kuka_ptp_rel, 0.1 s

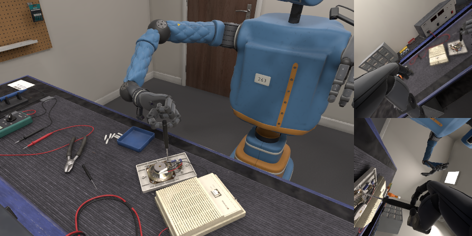R joints 111 41 -136 72 -135 -62 162, 657 -177 150, 75 64 -15, -59 76 26, 0, tips 17 34 108, 25 55 109, 6 45 63, -14 43 56. L joints 115 51 -67 125 85 -104 71, 438 201 281, 0 0 -100, -100 0 0, 96, tips 17 13 122, 29 -106 123, 6 -107 125, -18 -107 121. Torso joints 326. Camera 1105 159 548, -69 -46 -55, -55 83 0

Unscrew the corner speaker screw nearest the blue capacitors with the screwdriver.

R: PTP_REL {A1 0.00, A2 2.73, A3 2.19, A4 5.63, A5 4.11, A6 7.40, A7 -5.27}
R: SET_thumb({thumb_x 0.0, thumb_y 1.0, thumb_z 0.0})
R: SET_index({index_x 0.0, index_y -1.0, index_z -0.1})
